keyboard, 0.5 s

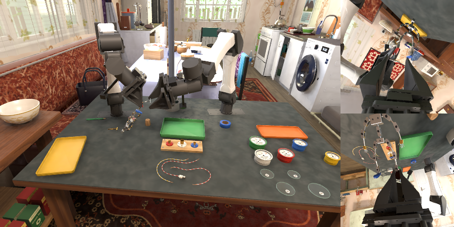R -117 345 716, 66 75 5, -2 -5 100, 12. L -69 336 714, -97 24 -3, 13 41 -90, 46. Camera 527, 0 47 88, 100 -1 0

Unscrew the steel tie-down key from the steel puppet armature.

R> x10 L> a1 r4 w1 k60 e15 l2
